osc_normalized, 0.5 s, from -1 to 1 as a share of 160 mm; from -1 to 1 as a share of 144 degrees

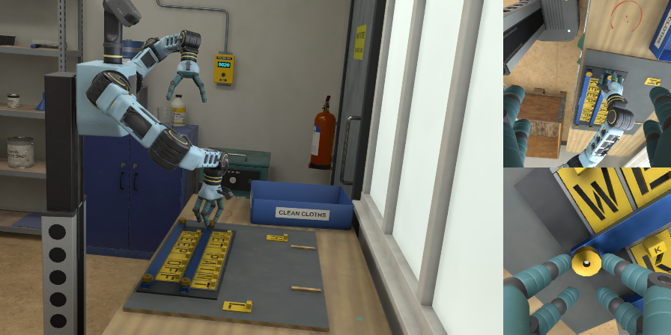R 393 -109 53, -8 4 -100, -66 -75 2, 25, tips 18 -21 131, 19 20 131, -19 17 131, -19 -16 131. L 301 141 444, -1 -34 -94, 100 0 -1, 112, tips 19 66 131, 19 -66 131, -19 -66 131, -19 66 131. Base. Camera 330 -1801 652, 12 97 -23, 99 -10 7

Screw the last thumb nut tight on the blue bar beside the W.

[0.106, 0.027, -0.001, -0.001, -0.002, -0.389, 0.93, 0.000, 0.135, -0.058, 0.000, -0.188, -0.092, 0.000, -0.157, -0.083, 0.000, 0.159, -0.085, 0.000, 0.000, 0.000, 0.000, 0.000, 0.000, -1.00, 0.000, 0.000, 0.000, 0.000, 0.000, 0.000, 0.000, 0.000, 0.000, 0.000, 0.000, 0.000, 0.000, 0.000, 0.000]
